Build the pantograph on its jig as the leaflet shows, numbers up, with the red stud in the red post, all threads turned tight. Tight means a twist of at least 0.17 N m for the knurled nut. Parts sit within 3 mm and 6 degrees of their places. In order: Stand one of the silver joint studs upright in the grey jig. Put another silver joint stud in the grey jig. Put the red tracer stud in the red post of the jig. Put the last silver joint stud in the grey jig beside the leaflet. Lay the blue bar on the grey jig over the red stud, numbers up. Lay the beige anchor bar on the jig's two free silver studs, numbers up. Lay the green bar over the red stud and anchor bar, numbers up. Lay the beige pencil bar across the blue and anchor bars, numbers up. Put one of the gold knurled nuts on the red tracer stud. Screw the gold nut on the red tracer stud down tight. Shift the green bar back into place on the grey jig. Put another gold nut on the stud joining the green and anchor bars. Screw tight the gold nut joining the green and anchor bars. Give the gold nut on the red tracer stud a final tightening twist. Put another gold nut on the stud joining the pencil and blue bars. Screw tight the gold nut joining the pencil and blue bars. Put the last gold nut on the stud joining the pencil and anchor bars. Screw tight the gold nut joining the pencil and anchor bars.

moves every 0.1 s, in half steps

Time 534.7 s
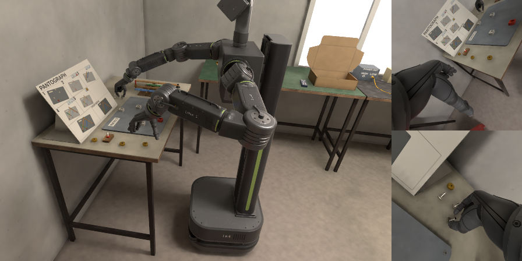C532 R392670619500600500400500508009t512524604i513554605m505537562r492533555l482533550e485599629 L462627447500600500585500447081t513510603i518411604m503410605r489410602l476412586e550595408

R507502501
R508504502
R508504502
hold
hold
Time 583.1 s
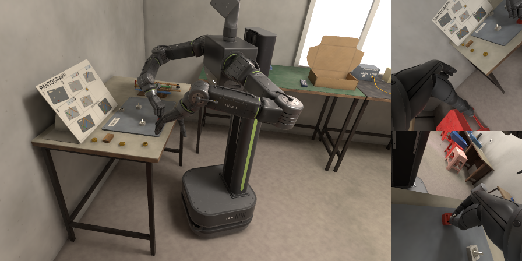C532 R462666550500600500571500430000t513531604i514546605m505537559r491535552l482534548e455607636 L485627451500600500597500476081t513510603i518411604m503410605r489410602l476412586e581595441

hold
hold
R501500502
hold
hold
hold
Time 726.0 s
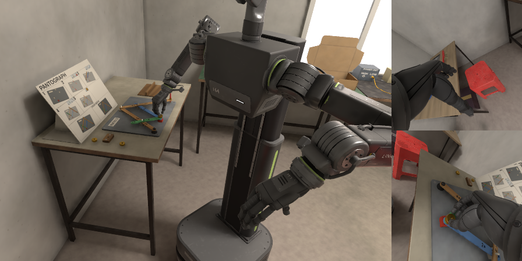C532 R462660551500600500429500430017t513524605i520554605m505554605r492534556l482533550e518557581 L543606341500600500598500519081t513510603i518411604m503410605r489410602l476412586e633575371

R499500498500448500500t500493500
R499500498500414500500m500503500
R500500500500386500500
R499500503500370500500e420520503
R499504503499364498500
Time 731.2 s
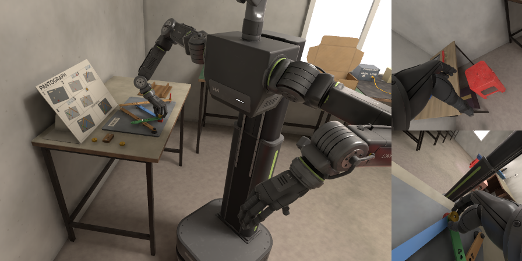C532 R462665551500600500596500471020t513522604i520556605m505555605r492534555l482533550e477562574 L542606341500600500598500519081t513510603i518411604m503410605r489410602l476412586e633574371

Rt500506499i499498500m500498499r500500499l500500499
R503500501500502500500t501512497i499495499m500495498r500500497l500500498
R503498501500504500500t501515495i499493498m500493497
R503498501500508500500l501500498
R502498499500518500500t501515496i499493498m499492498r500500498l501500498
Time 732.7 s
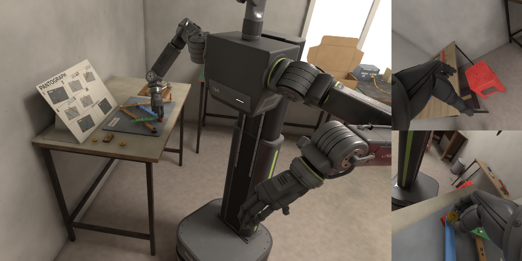C532 R461665551500600500523500403014t507526603i520554605m505550604r492535548l482534543e494561580 L542606341500600500598500519081t513510603i518411604m503410605r489410602l476412586e633574371

Rl500501500
R505500502500516500500
Rt511512497i499492498m500500501r499501499
hold
hold
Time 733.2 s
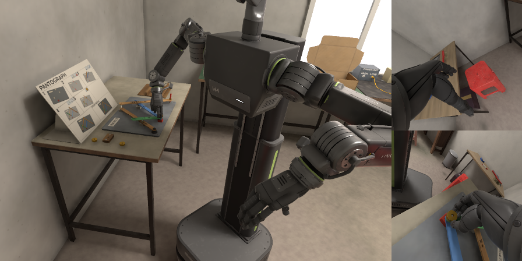C532 R461664551500600500513500401011t508527603i520554605m505549603r491536547l482535543e498561580 L542606341500600500598500519081t513510603i518411604m503410605r489410602l476412586e633574371

R507500501500484500500t509508498i499495498m500501500
R507500501500470500500t503503500i500498500
R507500501500472500500t500499500i500501500
R504500500499482498500t500499500i500501500m500501500
Rt501498499i500502499m500502500
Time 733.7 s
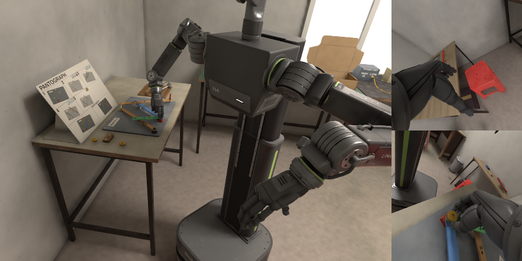C532 R462664551500600500525500403015t507525603i520556605m505550603r491536547l482535543e496561580 L542606341500600500598500519081t513510603i518411604m503410605r489410602l476412586e633574371

Rt501498500i500502500m500503500
R503500501t502494500i500506500m500509501r500500501l500499501
Rt504491501i500507500m500512501l500500502
Rt506490501i500505500m500512502r500499504l500499503
Rt505494501m500506501r501497504l501498503
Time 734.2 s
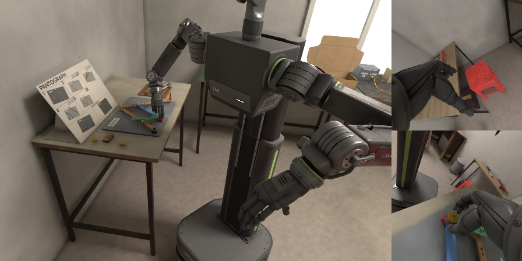C532 R462664551500600500526500404033t510516604i520563605m505561604r491535548l481535545e495561580 L542606341500600500598500519081t513510603i518411604m503410605r489410602l476412586e633574371

Rt502499501r500499506l501498504
hold
R500500500l500500503
Rr500500502
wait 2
R500478500
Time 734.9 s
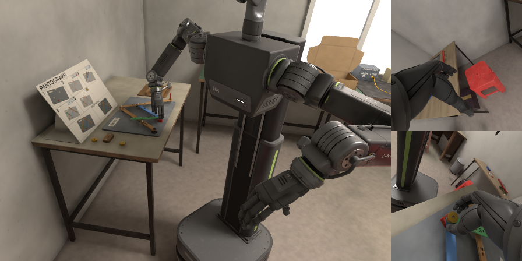C532 R462664551500600500526500404035t513515605i520563605m505563605r491534555l482533550e495561580 L543606341500600500598500519081t513510603i518411604m503410605r489410602l476412586e633574371

R498454496
R488428482
R474418462500498500500
R452436428
R432464396500498500500
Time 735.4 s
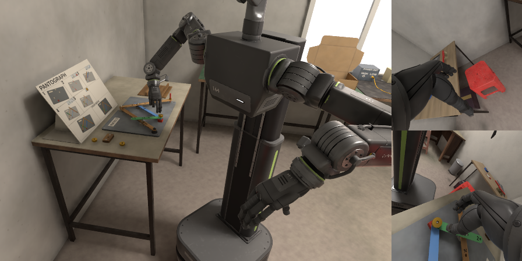C532 R458652546500600500527500404035t513515605i520563605m505563605r491534555l482533550e497554580 L543606341500600500598500519081t513510603i518411604m503410605r489410602l476412586e633574371

R418486374
R412496364
R410498360
R410498360
R411498362
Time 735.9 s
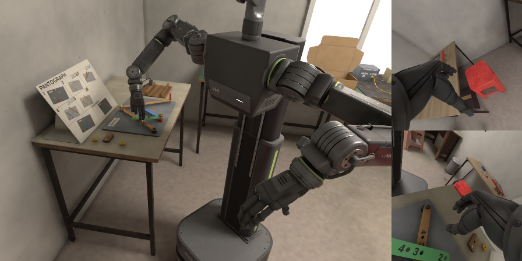C532 R441651519501600501528500404035t513515605i520563605m505563605r491534555l482533550e476559573 L542606341500600500598500519081t513510603i518411604m503410605r489410602l476412586e633574371

R415498364
R422498378
R435500398
R457508430
R476516461
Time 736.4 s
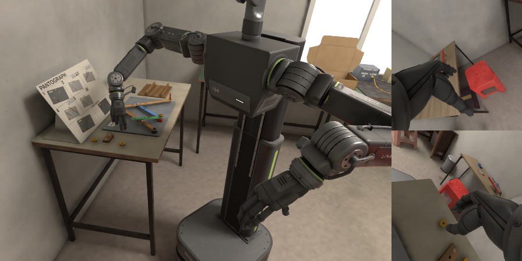C532 R427651497501600500528500404035t513515605i520563605m505563605r491534555l482533550e459566562 L542606341500600500598500519081t513510603i518411604m503410605r489410602l476412586e633574371

R490518482
R497516495
hold
R500506500
hold
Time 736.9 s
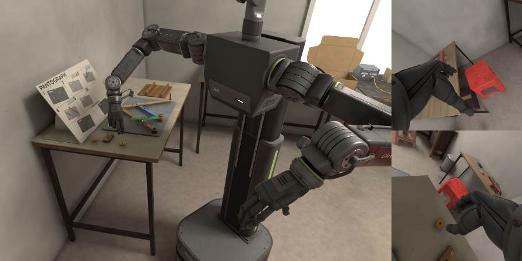C532 R425654493500600500527500404035t513515605i520563605m505563605r491534555l482533550e456567559 L542606341500600500598500519081t513510603i518411604m503410605r489410602l476412586e633574371

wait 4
R504498503
hold
hold
hold
R503518501
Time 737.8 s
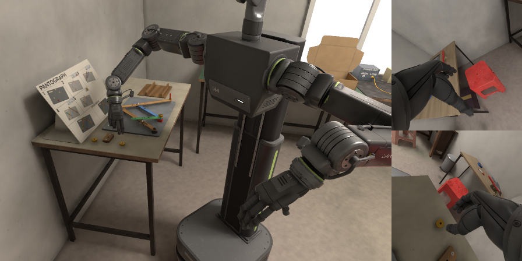C532 R425654494500600500527500404035t513515605i520563605m505563605r491534555l482533550e456567559 L542606341500600500598500519081t513510603i518411604m503410605r489410602l476412586e633574371

R503536501
R501558502
R501568502
R501568502
R503558501
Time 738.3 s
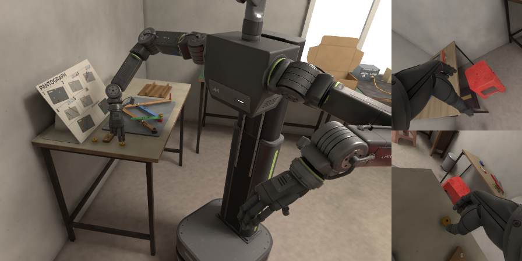C532 R425665493501600500528500404035t513515605i520563605m505563605r491534555l482533550e452571555 L542606341500600500598500519081t513510603i518411604m503410605r489410602l476412586e633574371

R503544501
R503530501
R501520502
R501512502
R501508502
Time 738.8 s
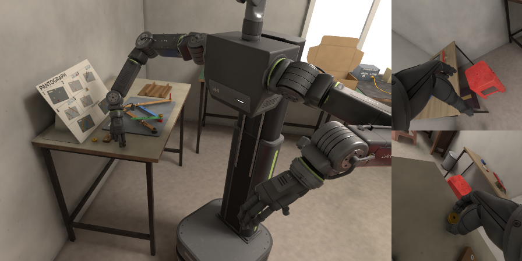C532 R425672493500600500527500404035t513515605i520563605m505563605r491534555l482533550e450574552 L542606341500600500598500519081t513510603i518411604m503410605r489410602l476412586e633574371

hold
hold
hold
R503486501
R503468501500498500500
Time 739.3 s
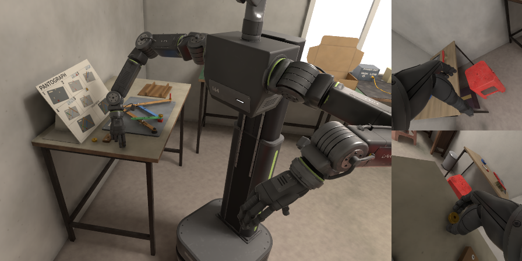C532 R425671494500600500527500404035t513515605i520563605m505563605r491534555l482533550e450574552 L542606341500600500598500519081t513510603i518411604m503410605r489410602l476412586e633574371

R501444502500490500500
R501424502500480500500
R500410509500470500500
R505408522500466500500
R512428551500474500500
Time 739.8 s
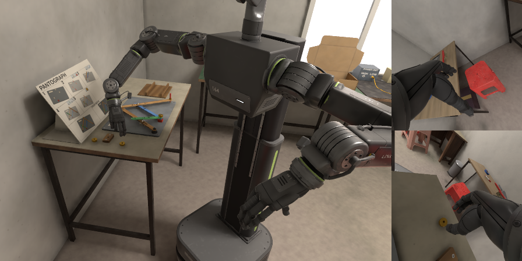C532 R425657495500600500541500409035t513515605i520563605m505563605r491534555l482533550e454569557 L542606341500600500598500519081t513510603i518411604m503410605r489410602l476412586e633574371

R517454577
R520478596
R523492606
R523498608e549480539
R523498608e550484537
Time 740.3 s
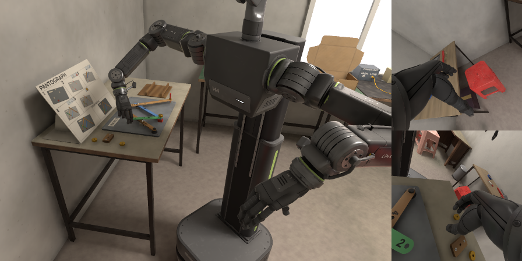C532 R429652513500600500546500411035t513515605i520563605m505563605r491534555l482533550e463563566 L542606341500600500598500519081t513510603i518411604m503410605r489410602l476412586e633574371

R521498605
R521498598
R519500581
R514500563
R509500541
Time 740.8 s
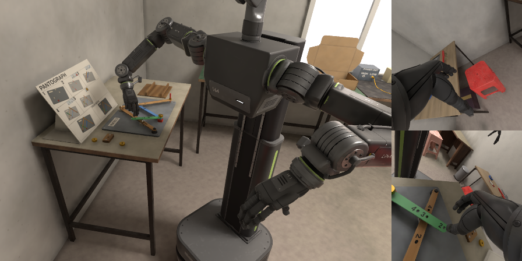C532 R432651532500600499546500411035t513515605i520563605m505563605r491534555l482533550e471560571 L542606341500600500598500519081t513510603i518411604m503410605r489410602l476412586e633575371

R506500528
R505500518
R504500511
hold
R502498504
